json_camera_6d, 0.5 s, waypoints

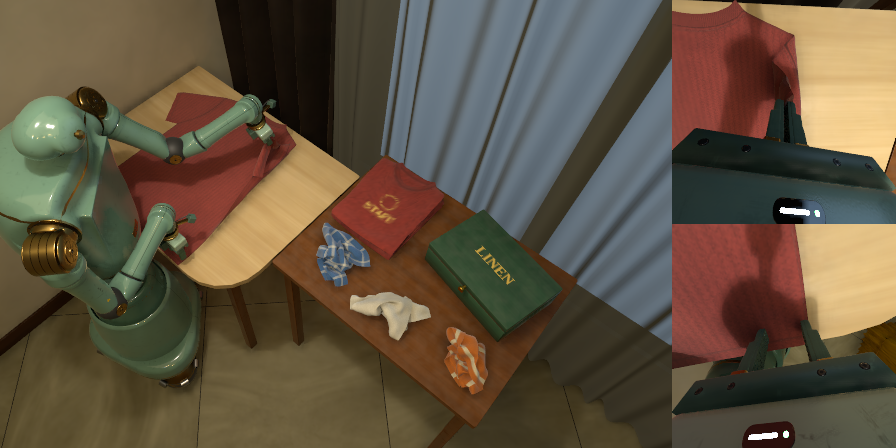R -535 93 1824, -2 54 84, 75 56 -34, 46. L -247 -302 1969, 20 37 91, 60 68 -41, 4. Base. Camera 1615, 2 -54 -84
{"right": {"position": [-0.535, 0.093, 1.824], "rotation": [0.658, -0.629, 0.414, 0.752, 0.563, -0.341], "gripper": 0.046}, "left": {"position": [-0.247, -0.302, 1.969], "rotation": [0.772, -0.629, 0.089, 0.604, 0.682, -0.414], "gripper": 0.004}, "base": [0.000, 0.000, 0.000]}

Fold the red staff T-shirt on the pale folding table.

{"right": {"position": [-0.535, 0.096, 1.829], "rotation": [0.659, -0.628, 0.415, 0.752, 0.566, -0.338], "gripper": 0.046}, "left": {"position": [-0.247, -0.302, 1.969], "rotation": [0.772, -0.629, 0.093, 0.604, 0.679, -0.417], "gripper": 0.000}, "base": [0.000, 0.000, 0.000]}
